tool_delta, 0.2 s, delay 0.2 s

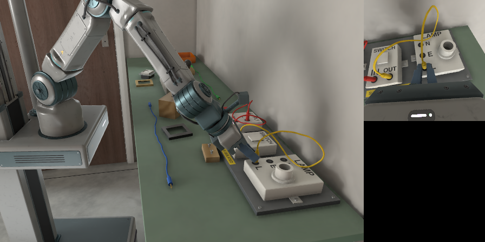R 180 410 661, 70 71 6, 9 0 -100, 11. Base. Camera 482, 0 43 90, 100 1 0

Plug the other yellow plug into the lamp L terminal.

R489500511500498500489 B500500500
